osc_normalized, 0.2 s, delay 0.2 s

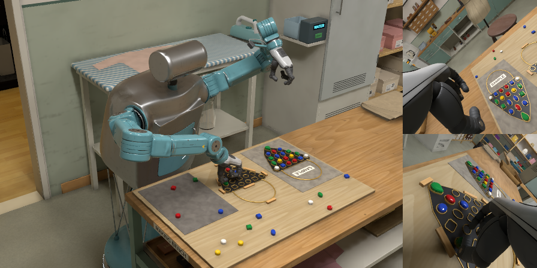R 464 -52 842, 1 0 -100, 33 94 0, 8, tips 18 31 106, 18 63 108, 7 44 69. L 451 292 1116, 0 -1 -100, -98 19 -1, 21, tips 16 -22 107, 17 -72 108, 6 -44 74. Base. Camera 1322 -1333 1842, -54 70 -46, 79 62 1

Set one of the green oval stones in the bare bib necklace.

[0.001, 0.000, -0.002, 0.000, 0.000, 0.000, 0.83, 0.002, 0.000, 0.000, 0.000, 0.000, 0.000, 0.000, 0.000, 0.000, 0.000, 0.000, 0.000, 0.000, 0.000, 0.000, 0.56, 0.000, 0.000, 0.000, 0.000, 0.000, 0.000, 0.000, 0.000, 0.000, 0.000, 0.000, 0.000]
